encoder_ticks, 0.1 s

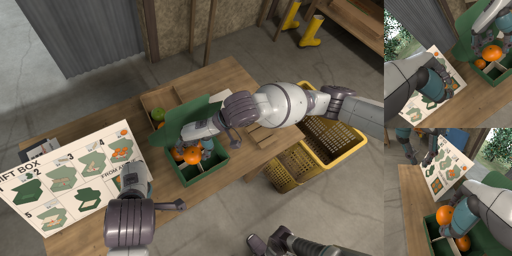R joints 59 29 -58 119 45 -75 39, 557 94 185, -14 18 -97, 80 59 -1, 39, tips 22 17 153, 22 97 155, 9 56 78. L joints 28 57 -11 130 54 -78 20, 555 295 241, 1 -1 -100, -93 36 -1, 14, tips 22 -41 153, 30 -75 154, 6 -75 155. Torso joints 537. Base. Camera 353 322 910, 34 -35 -87, -66 -75 5
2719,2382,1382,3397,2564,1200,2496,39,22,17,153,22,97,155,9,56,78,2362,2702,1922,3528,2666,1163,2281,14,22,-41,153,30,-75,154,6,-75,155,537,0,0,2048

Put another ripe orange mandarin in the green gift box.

2690,2386,1359,3385,2530,1237,2494,24,22,25,152,22,89,153,9,56,78,2361,2702,1921,3527,2665,1164,2281,14,21,-41,153,29,-75,154,6,-76,155,537,0,0,2048
